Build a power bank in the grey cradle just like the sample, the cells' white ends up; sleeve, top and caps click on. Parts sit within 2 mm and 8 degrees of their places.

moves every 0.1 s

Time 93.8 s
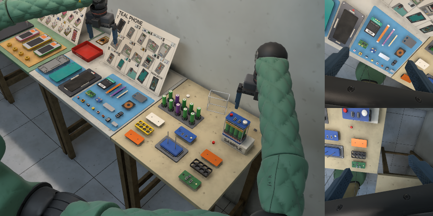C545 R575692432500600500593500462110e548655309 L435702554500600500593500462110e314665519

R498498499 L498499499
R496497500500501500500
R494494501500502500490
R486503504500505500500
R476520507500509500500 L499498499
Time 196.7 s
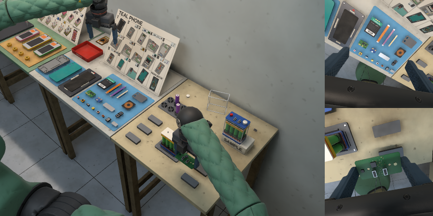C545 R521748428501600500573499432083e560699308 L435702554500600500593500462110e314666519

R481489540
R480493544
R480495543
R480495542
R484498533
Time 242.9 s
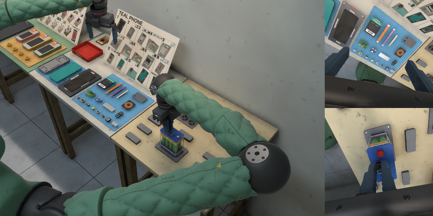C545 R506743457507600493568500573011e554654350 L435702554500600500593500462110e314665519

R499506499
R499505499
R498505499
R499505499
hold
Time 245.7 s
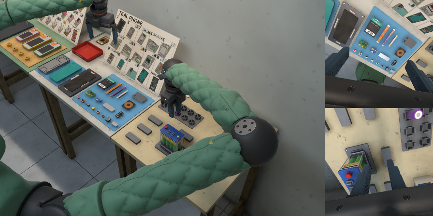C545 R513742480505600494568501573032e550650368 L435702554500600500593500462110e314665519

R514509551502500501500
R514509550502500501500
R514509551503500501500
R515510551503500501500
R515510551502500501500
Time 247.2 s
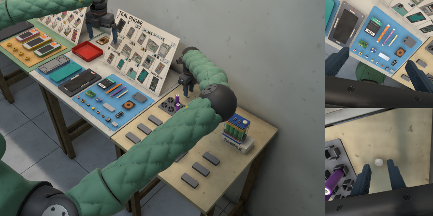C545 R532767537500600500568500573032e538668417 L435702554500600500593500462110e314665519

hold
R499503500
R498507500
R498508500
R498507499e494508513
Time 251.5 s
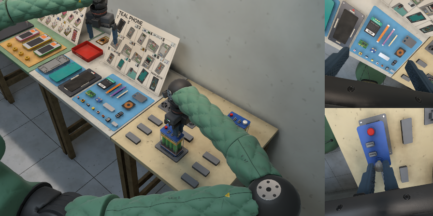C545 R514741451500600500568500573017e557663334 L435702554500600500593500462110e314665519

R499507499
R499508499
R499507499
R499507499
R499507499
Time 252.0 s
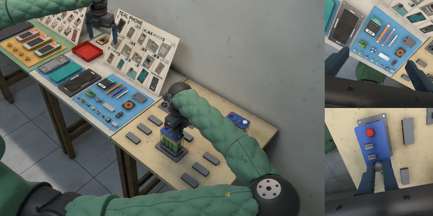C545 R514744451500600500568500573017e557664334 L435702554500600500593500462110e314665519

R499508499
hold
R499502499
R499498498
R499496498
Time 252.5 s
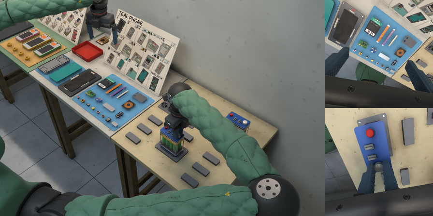C545 R514745451500600500568500573017e557664334 L435702554500600500593500462110e314666519

R499494499
hold
hold
hold
hold
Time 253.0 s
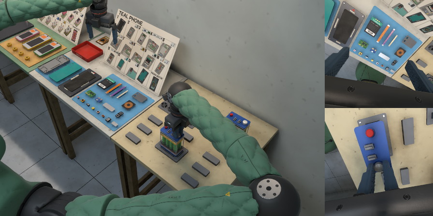C545 R514744451500600500568500573017e557664334 L435702554500600500593500462110e314665519

R499498499
R499499499500500500510
hold
hold
hold
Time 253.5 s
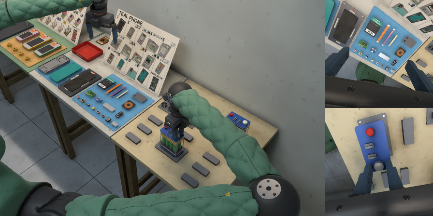C545 R514744451500600500568500573027e557664334 L435702554500600500593500462110e314665519

R499498499
R499494499
R499486499
R498474499
R498464499500500499540e497491501
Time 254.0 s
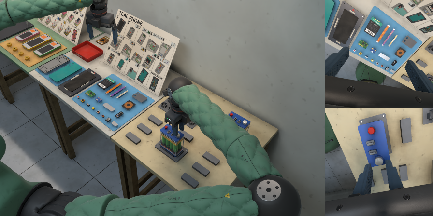C545 R514737451500600500568500573027e557662333 L435702554500600500593500462110e314665519

R498460499500500500540
R499461500500500500540
R499469500500500500540
R499481499500500500535
R499492499
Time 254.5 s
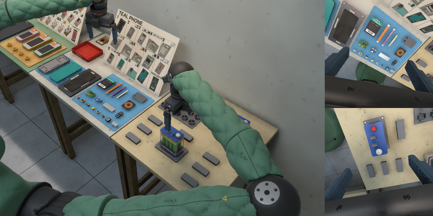C545 R514722451500600500568500573110e555658331 L435702554500600500593500462110e314665519

hold
hold
R499498499
hold
hold
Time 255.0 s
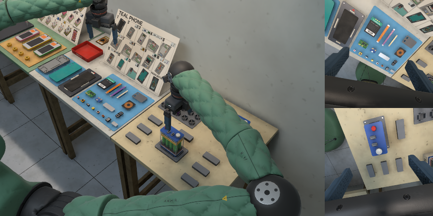C545 R514722451500600500568500573110e555658331 L435702554500600500593500462110e314665519

hold
hold
hold
hold
hold
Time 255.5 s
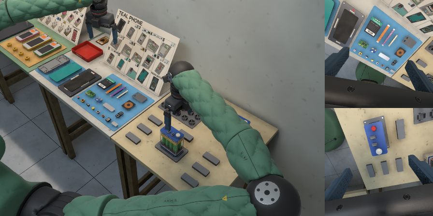C545 R514722451500600500568500573110e555658331 L435702554500600500593500462110e314665519

done
